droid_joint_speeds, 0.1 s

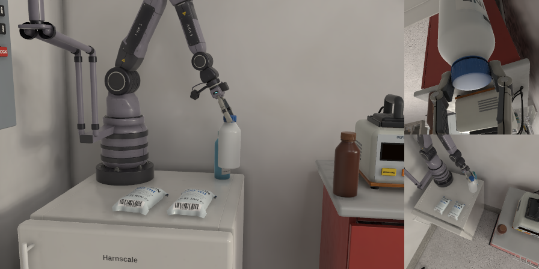R joints 7 22 139 1 -8 -1, 372 -49 232, 46 -6 -88, 13 99 0, 41. Camera 484 -1396 406, -15 97 -17, 99 15 0

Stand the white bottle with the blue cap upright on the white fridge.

[-0.05, 0.26, 0.26, 0.08, -0.52, -0.03, 0.66]
